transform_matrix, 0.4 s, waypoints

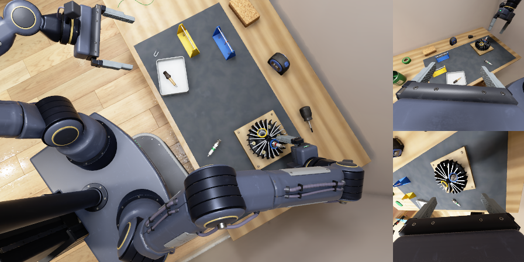R 502 -260 160, -7 40 -91, -41 -84 -34, 110. L 336 216 319, 68 -49 -54, -63 -77 -9, 110. Base. Camera 274 -144 990, 9 12 -99, 79 -61 0
right matrix: 0.908 -0.413 -0.070 0.502 -0.354 -0.845 0.401 -0.260 -0.225 -0.340 -0.913 0.160; gripper: 0.110
left matrix: 0.378 -0.630 0.679 0.336 -0.401 -0.772 -0.493 0.216 0.835 -0.086 -0.544 0.319; gripper: 0.110
base: 0.000 0.000 0.000

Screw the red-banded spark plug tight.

done
